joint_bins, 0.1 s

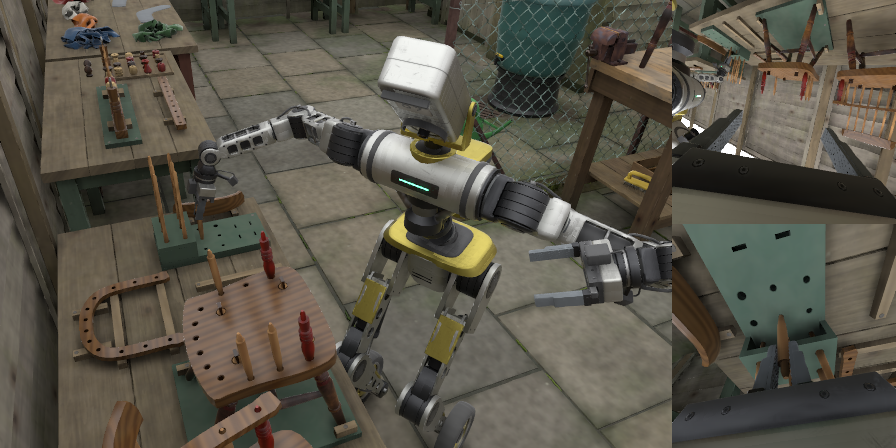R joints 112 125 -122 84 80 -60 -6, 167 -686 122, 23 -14 -96, 52 85 0, 15. L joints 130 122 -94 122 148 -84 -48, 254 328 474, 38 -86 -34, 91 41 0, 110. Torso joints 314. Base. Camera 1049 451 1089, -67 -47 -58, -59 81 3

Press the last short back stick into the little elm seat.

122 129 140 133 129 121 130 0 128 128 128 128 128 128 128 255 128 128 128 128
